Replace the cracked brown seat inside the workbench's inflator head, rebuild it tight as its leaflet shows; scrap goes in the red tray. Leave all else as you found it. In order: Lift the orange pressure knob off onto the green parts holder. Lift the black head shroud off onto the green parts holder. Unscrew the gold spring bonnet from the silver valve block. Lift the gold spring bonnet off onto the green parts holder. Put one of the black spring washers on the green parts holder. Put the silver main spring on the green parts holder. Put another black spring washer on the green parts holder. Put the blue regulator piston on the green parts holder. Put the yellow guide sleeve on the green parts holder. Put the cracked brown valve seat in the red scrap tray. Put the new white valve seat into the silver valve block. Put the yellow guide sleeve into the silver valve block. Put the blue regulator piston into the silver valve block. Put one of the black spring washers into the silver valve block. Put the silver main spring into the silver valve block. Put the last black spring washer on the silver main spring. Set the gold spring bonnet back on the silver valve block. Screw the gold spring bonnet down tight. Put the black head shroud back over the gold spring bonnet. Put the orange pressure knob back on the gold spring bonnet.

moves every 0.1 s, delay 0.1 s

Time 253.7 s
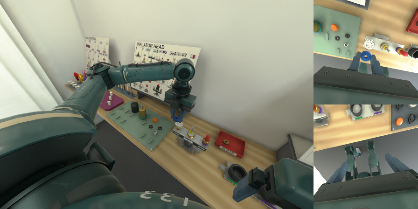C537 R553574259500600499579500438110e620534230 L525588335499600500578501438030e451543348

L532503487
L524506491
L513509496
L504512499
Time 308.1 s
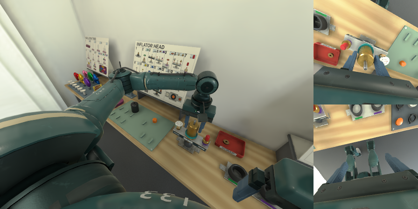C537 R553574259500600499579500438110e620534230 L540596329500600500408500539049e467548348

L500500500499446501500
L500500500500446500500
L500500500500446500500e500498500
L500500500500446500500
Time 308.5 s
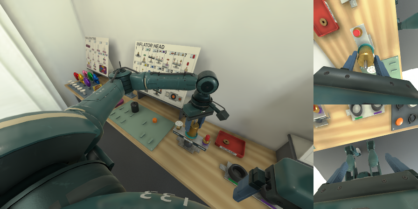C537 R553574259500600499579500438110e620534230 L540596329500600500408500460049e467548348

L500500500500446500500
L500501500499447501500
L500500500499447501500e501498500
L500500500500446500500
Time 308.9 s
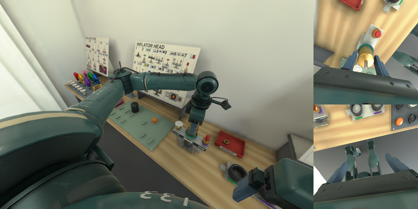C537 R553574259500600499579500438110e620534230 L540596329500600500465500406049e467548348

L500500500500446500500
L500500500500446500500
L500500500500446500500e501498500
L500500499500446500500
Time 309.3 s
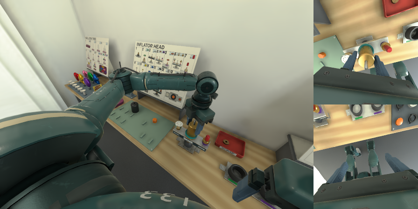C537 R553574259500600499579500438110e620534230 L540596329500600500544500410049e467548348

L500499500499446500500
L500500500499446500500
L500500500499446500500
L500500500500447501500e501498500
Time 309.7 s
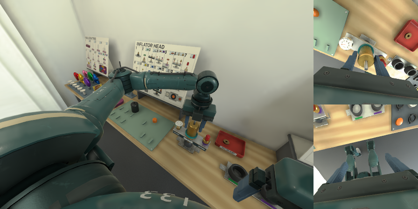C537 R553573259500600500579500438110e620534230 L540596329500600500596500471049e467547348

L500500500500447501500
L500500500500446500500
L500500500500446500500e500500500
L500500500500453500480
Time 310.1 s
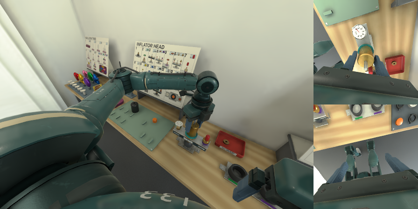C537 R553574259500600499579500438110e620534230 L540596329500600500587500548049e467548348

L500500500500489500500
L500500500500528500500
L500500500500546500500e500499500
L500500500500549500500
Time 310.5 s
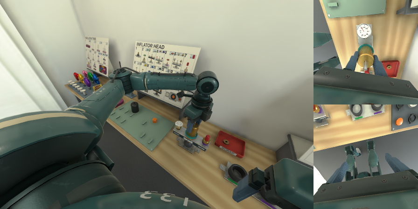C537 R553574259500600499579500438110e620534230 L540596329500600500588500548041e467548348

L500500500500549499500
L500500500500550499500e500499500
L500500500500550499500
L500500500500549499500
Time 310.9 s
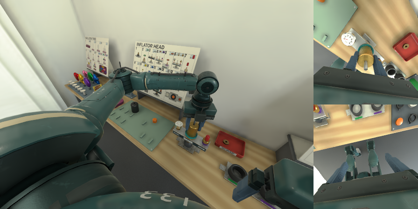C537 R553574259500600499579500438110e620534230 L540596329500600500597500476041e467547348

L500500500500549499500
L500500500500549499500e500499500
L500500500500549499500
L499500500500547499500
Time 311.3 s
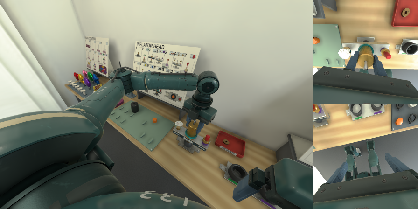C537 R553574259500600499579500438110e620534230 L540596329499600500556501417041e467547348

L499500500500540499500
L499500500500532499500
L499500500500527500500e498496501
L499500500499526500500
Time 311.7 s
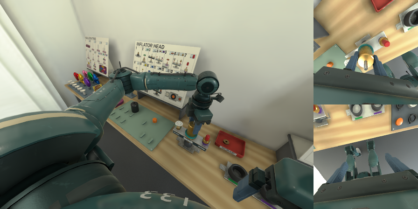C537 R553573259500600499579500438110e620534230 L540596329500600501503501400041e467548348

L499500500499527500500
L499500500500525500500
L499500500500516500500
hold
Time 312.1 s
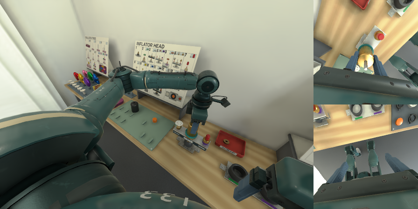C537 R553573259500600499579500438110e619534230 L540595329500600500467500405041e467546348

hold
L499500500500512500500
L500500500500523500500
L500500500500527500500
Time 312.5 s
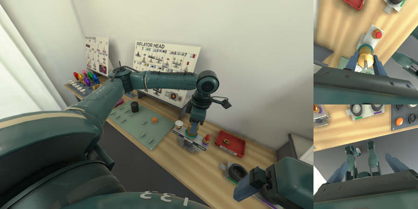C537 R553573259500600500579500438110e619534230 L540595329500600500455500410041e467547348

L500500500500527500500
L500500500500518500500
hold
hold
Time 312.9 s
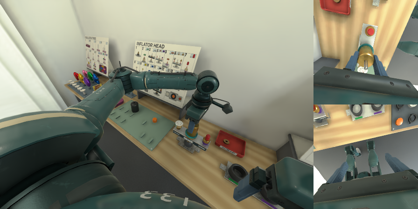C537 R553573259500600499579500438110e620534230 L540595329500600500432500426042e467547348

L500500500500502500513
hold
hold
hold
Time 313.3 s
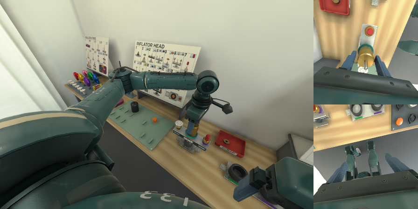C537 R553573259500600499579500438110e620534230 L540595329500600500431500427055e467547348

hold
hold
L500495500
L500490500
L500484500
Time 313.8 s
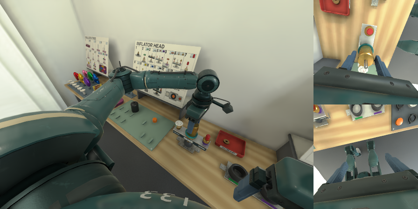C537 R553573259500600499579500438110e620534230 L540594329500600500431500428055e467547348

L498482501500498500500e499489500
L492485506500492500500e490490501
L484492514500486500511e480496502
L474496523500482500500e469500502
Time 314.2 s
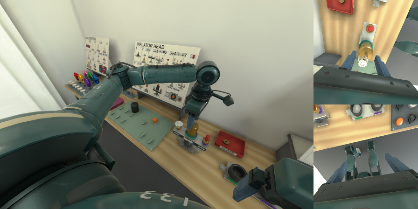C537 R553574259500600500579500438110e620534230 L538588331500600500437500422055e466544348

L467497528500482500500e464498500
L464499530500482500500
L464500530499482500500
L464500530500482500500
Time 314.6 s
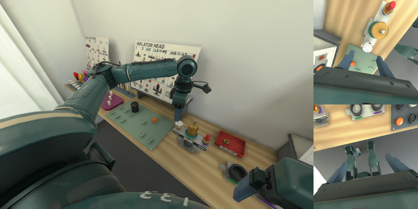C537 R553573259500600499579500438110e620534230 L524586343501600500461500408066e451543348

L465502530500482501500
L465502530500482501500
L465502530500482500500
L464503530500482500500
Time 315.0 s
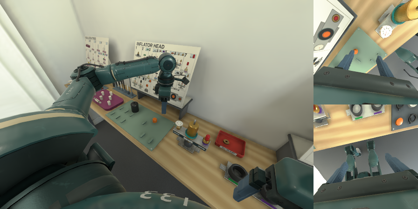C537 R553573259500600500579500438110e620534230 L508587356500600500487500401066e436544345

L464504530500482500500e475499490
L465505530500482500500e477499490
L465505530500482500500e481500491
L465507529500482501500
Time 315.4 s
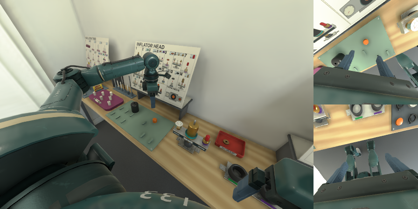C537 R553574259500600500579500438110e620534230 L493589370501600500514499401066e425545341

L465508529501482501500
L465509529501482500500
L466511529500482500500
L466514529500482500500
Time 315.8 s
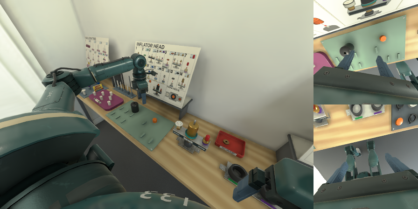C537 R553574259500600500579500438110e620534230 L478593383500600500541500409066e418546337

L468516527500482500500
L473519522500481500500
L481520517501482501500
L489518510501482501500
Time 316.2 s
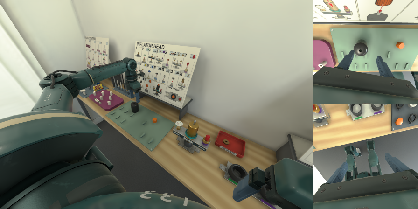C537 R553574259500600500579500438110e620534230 L465601393500600499565499424066e416548336

L495514505500483500500
L498508502500490500500
L500503500500497500500
hold
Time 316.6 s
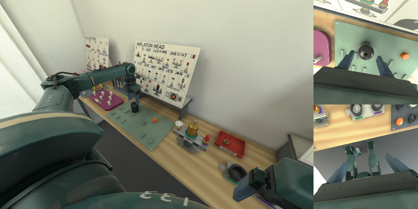C537 R553574259500600500579500438110e620534230 L463606395500600500578500437066e416549336

hold
L500511500
L500521500
L500526501
L500524501e502503501
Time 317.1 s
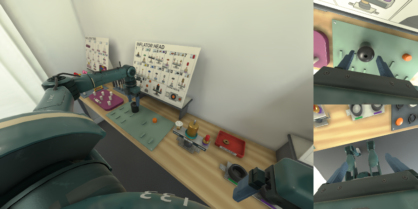C537 R553574259500600500579500438110e620534230 L463611395500600500578500437066e416550336

L500517500e501501500
L500509500
hold
hold
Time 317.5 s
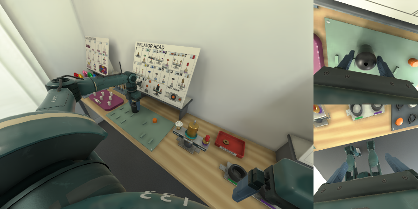C537 R553574259500600500579500438110e620534230 L463619395500600500578500437066e417552337

L500500500501500500474
hold
L500500500
hold
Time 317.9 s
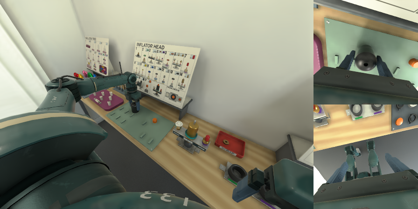C537 R553574259500600499579500438110e620534230 L463619395500600500578500437057e417552336

hold
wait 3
L500495500
L500488500
L501477499
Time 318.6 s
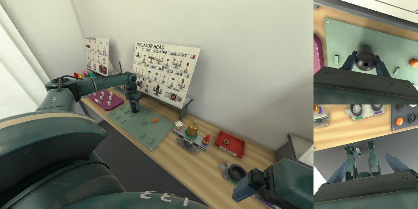C537 R553574259500600499579500438110e620534230 L463618395500600500578500437052e416552336

L502468498499500500500
L504457496
L506450494
L510448491
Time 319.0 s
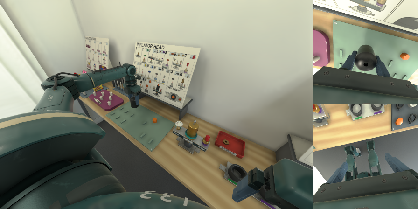C537 R553574259500600499579500438110e620534230 L464605395500600500578500437052e416549336

Re500501500 L514450489e505487503
L517452486
L520453482
L524457479
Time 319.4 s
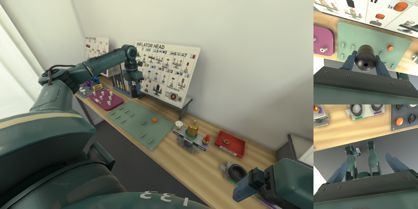C537 R553574259500600499579500438110e620534230 L469582390500600500578500437052e417543337

L528460477
L530464475e516486507
L533467472e516479505
L535472470e517475504
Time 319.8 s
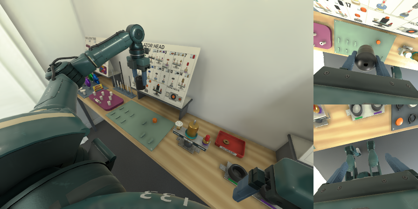C537 R553574259500600499579500438110e620534230 L481564380500600501578501438052e423538340

L537475469499500499500e517473502
L539480468e519471501
L540484466e521470499
L541488466e524475500
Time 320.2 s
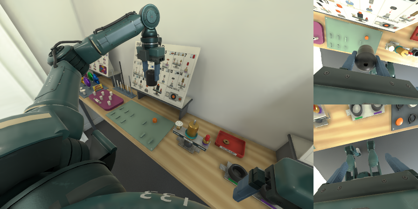C537 R553574259500600499579500438110e620534230 L497553366500600500578500438052e431527341

L541491466e527483502
L541497465e530488503
L541501465e532489502
L541506465e533491501
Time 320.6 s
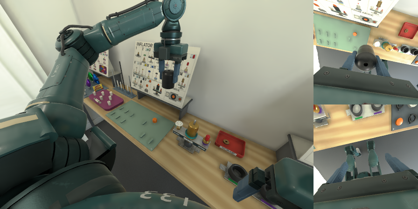C537 R553573259500600499579500438110e620534230 L514549351500600500578500438052e443518342

L540512466e534494501
L538520468e533499501
L534527471e531502501
L527537478
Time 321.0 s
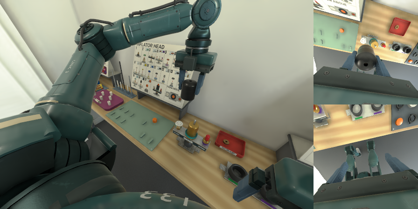C537 R553573259500600499579500438110e620534230 L532554336500600500578500438052e458515342

L518544486500500500500
L509546493
L503541498
L500532500
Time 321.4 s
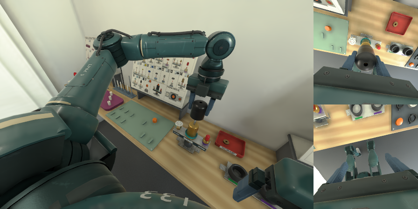C537 R553574259500600499579500438110e620534230 L540572329499600500578501438052e466521344

L499524501
L500515501
L500508500
hold
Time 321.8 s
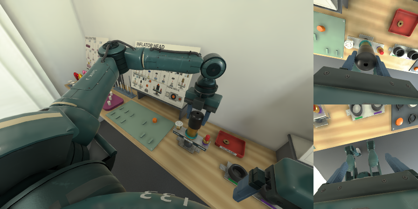C537 R553574259500600499579500438110e620534230 L540583329500600500578500438052e466526345

L500501500
hold
hold
L500507500
L500515500
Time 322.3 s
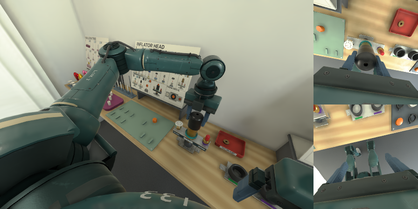C537 R553574259500600499579500438110e620534230 L540584329500600500578500438052e466527346

L500521500
L500522500
L500518500
L500513500
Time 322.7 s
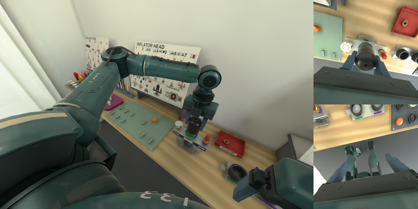C537 R553574259500600499579500438110e620534230 L540592329500600500578500437052e466530346

L500510500
L500510500
L500510500
L500513500
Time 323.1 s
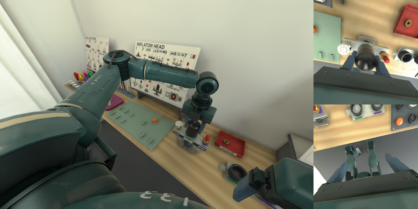C537 R553573259500600500579500438110e620534230 L540596329500600501578500438052e467533347

hold
hold
L501507500
L501502500
L501499500
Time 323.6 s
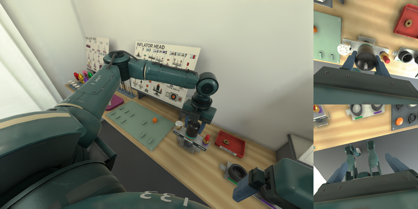C537 R553574259500600500579500438110e620534230 L540597330500600501578500438052e467533347

L501498500
L501497500
hold
hold
L500500500500500500500
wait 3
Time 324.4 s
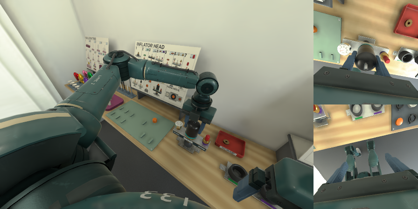C537 R553574259500600500579500438110e620534230 L540596329500600501578500438052e467533347

L500500500500500500514
hold
hold
hold
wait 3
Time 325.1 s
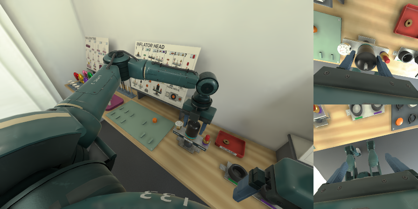C537 R553574259500600499579500438110e620534230 L540596329500600501578500438065e467533347

hold
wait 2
L500488500499500500500
L501476500
L500464500
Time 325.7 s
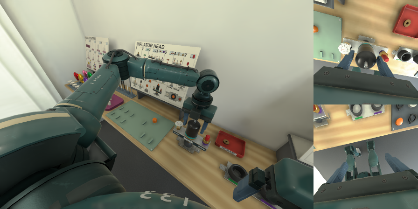C537 R553574259500600499579500438110e620534230 L540593329500600500578500438066e466532347

L499460501
L491471508
L481487516500500500474
L470498526e467501501
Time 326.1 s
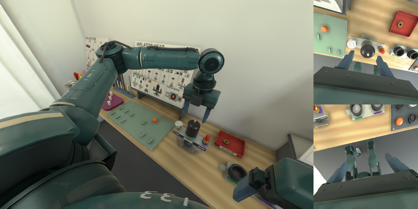C537 R553574259500600500579500438110e620534230 L537580332500600500578500438066e464527346

L463503534e460504500
L460508536
L460513536
L462518535
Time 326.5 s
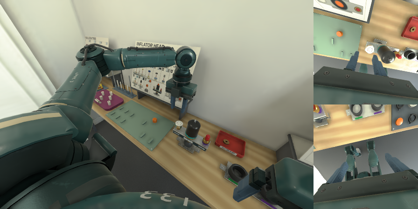C537 R553573259500600500579500438110e620534230 L522581346500600500578500438040e448529346

L463522533
L466527531
L469533529e477512494
L473540525
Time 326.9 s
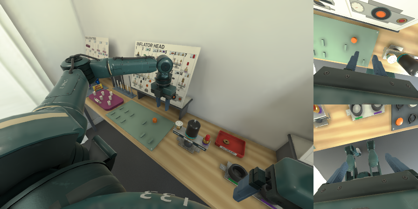C537 R553573259500600500579500438110e620534230 L506592360500600499578499437040e433536344

L478543520501500500500
L485542513
L492537508
L496529504
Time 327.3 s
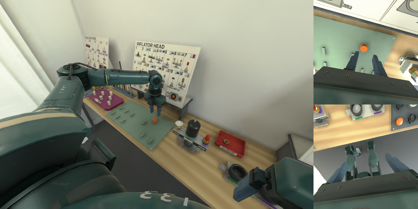C537 R553573259500600500579500438110e620534230 L498610367500600500578500437040e428542342

L499520501
L500510500
hold
hold
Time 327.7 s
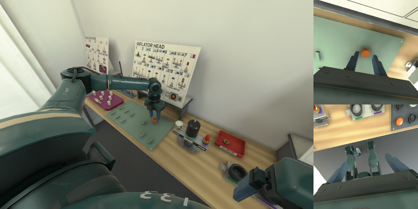C537 R553573259500600500579500438110e620534230 L497617368500600500578500437040e428545342

hold
L500509501
L500518501
L500516501e505502503
L500509500
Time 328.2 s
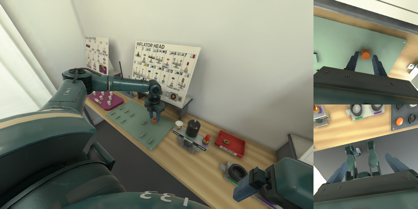C537 R553573259500600500579500438110e620534230 L497621368500600500578500437040e429546343

hold
hold
L500500500
L500500500500500500475
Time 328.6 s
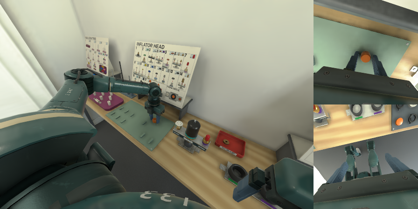C537 R553574259500600499579500438110e620534230 L497623368500600500578500437040e429546343

hold
hold
hold
hold
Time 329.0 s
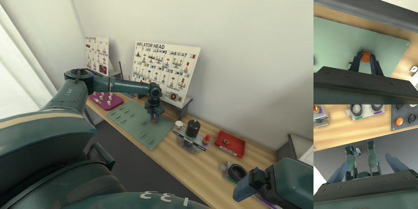C537 R553573259500600499579500438110e620534230 L497623368500600500578500437027e429546343

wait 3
L500495500
L500489500
L501478499
L503467498
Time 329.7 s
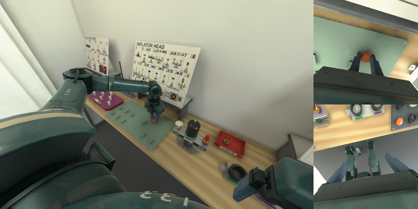C537 R553573259500600499579500438110e620534230 L497620368500600500578500437027e429546343

L506457494
L510452490
L516451486e508483502
L521454481e513480503
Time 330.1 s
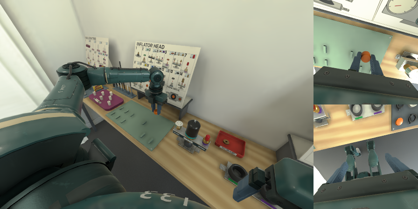C537 R553573259500600499579500438110e620534230 L501601365500600500578500437027e428541342

L526459476
L530464472
L534470470
L536476468
